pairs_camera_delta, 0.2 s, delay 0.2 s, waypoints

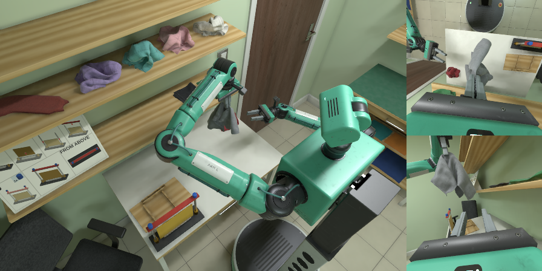R 265 -108 1463, -92 16 -35, -35 -72 60, 36. L 107 -140 1178, 12 56 82, -81 53 -24, 2. Base. Camera 1405, -1 -63 -77

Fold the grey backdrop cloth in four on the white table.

R: position x=+0 y=+0 z=+0 rotation rx=+0.4 ry=+0.2 rz=+0.2 | L: position x=-1 y=+0 z=+0 rotation rx=+0.0 ry=+0.0 rz=+0.1 grip=-2 | base forward=+0 left=+0 turn_left=+0.0
